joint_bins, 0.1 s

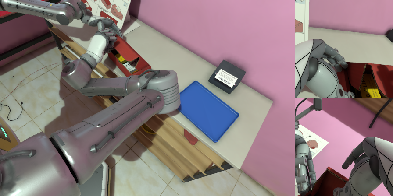R joints 76 18 -108 106 -27 -104 118, 596 116 895, 86 15 -49, 48 9 87, 29, tips 13 20 134, 17 82 136, 6 47 80, -11 44 71. L joints 45 64 -57 110 71 -29 71, 654 170 831, -12 -76 -63, -99 5 13, 54, tips 13 -16 134, 25 -86 136, 7 -86 135, -12 -86 131. Torso joints 616. Base. Camera 230 -359 1372, 45 30 -84, 66 -75 9

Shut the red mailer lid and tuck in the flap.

132 131 132 131 133 132 126 70 128 128 128 128 128 128 128 128 128 128 128 128 128 128 128 128 128 128 128 131 128 128 128 128 128 128 128 128 128 128 128 128 128 128 128 128
